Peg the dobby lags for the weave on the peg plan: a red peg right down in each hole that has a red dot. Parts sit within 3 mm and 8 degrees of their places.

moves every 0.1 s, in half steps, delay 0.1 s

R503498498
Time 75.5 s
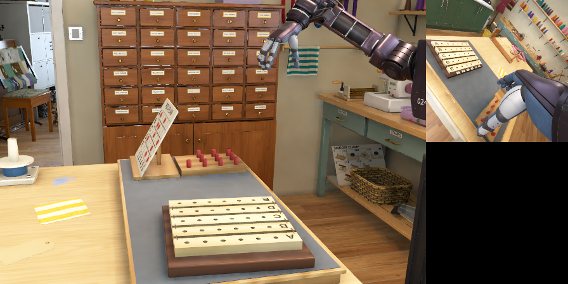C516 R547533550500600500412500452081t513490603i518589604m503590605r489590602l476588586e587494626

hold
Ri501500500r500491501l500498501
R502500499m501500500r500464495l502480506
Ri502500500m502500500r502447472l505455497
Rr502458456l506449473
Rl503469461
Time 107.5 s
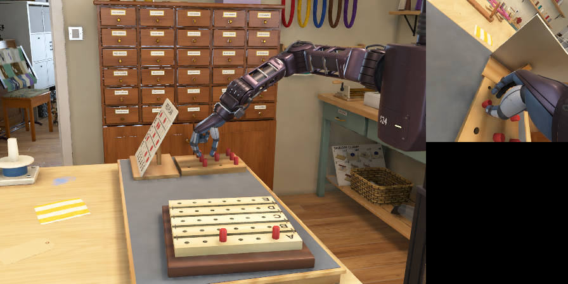C516 R497600565500600500400500496021t513522605i520556606m505556605r492534556l482533550e571532604

R502530499t500506500i500494500m500495500
R502522499t500506500i500494500m500495500
R501512497t499506500i500494500m500495500
R501504497t499502500i500493500m500495500
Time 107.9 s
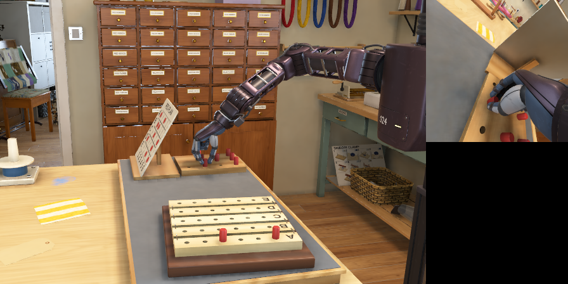C516 R497605565500600500400500496008t513528606i520548606m505550606r492534556l482533550e570534604

Rt500506498i500497499m500498499r500500499
Rt501511496i499497498m500497498r500500498l500501498
Rt502515494i498495496m500495496r500500497l501500498
Rt502513495l501500498
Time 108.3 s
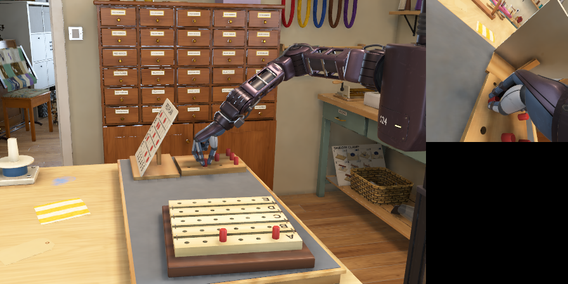C516 R497605565500600500400500496006t513531604i520547606m505550606r492534554l482533549e570534604

R502490499m500493497r500500498l501500498
R502474499t501511496r500500498
R503450486500496500500r500500498l500500498
R506430465500486500500
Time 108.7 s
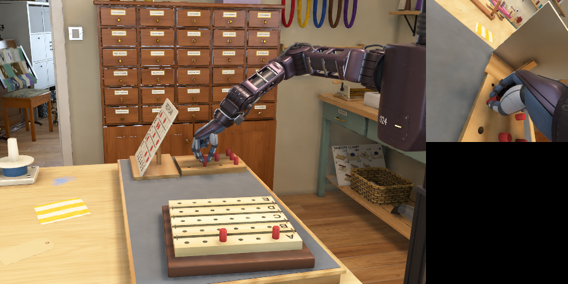C516 R497600564500600500400500495006t513531604i520548605m506550605r492534552l482533546e571533604

R511428433500478500500r500500498l500500498
R515444399500472500500e471474481
R518466375502468499500e449472467
R519482365502466499500r500501498l500501499
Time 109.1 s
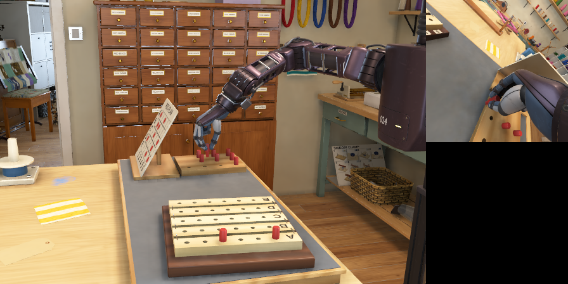C516 R500589546500600500403500477006t513531604i520548605m506550605r492534550l482533545e566528601

R520492367500468500500
R521498369498468501500
R520500367498468501500
R520500364500466500500t502511497i499494498m499493497r500501499l500501499e431484421
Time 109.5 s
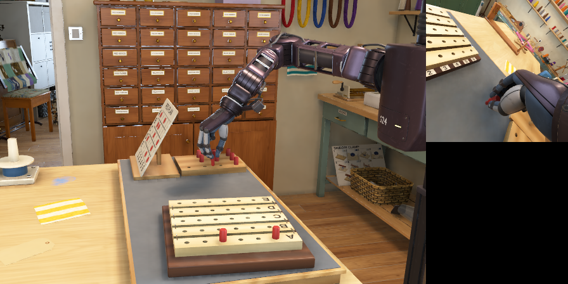C516 R504588520500600500410500456006t513531604i520548605m506550605r492535548l482534544e552526589

R519500365500468500500
R521498366500468500500
R521498366499468498500
R520498367499466498500
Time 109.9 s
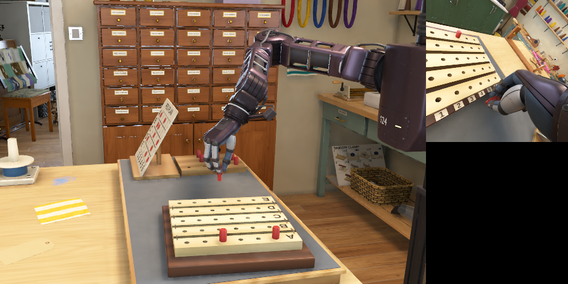C516 R507588493500600501422501437005t514531605i520548605m505550605r492536547l482535543e540523571

R521500366498466501500
R521502366498468501500e467498392
R521506373498474501500
R518510382498482501500
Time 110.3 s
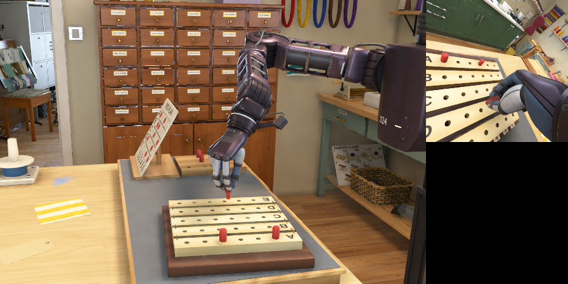C516 R511588467500600500438500422005t514531605i520548605m505550605r492536547l482535543e533523549

R515516406
R511520437
R507518467
R504510488t500511496
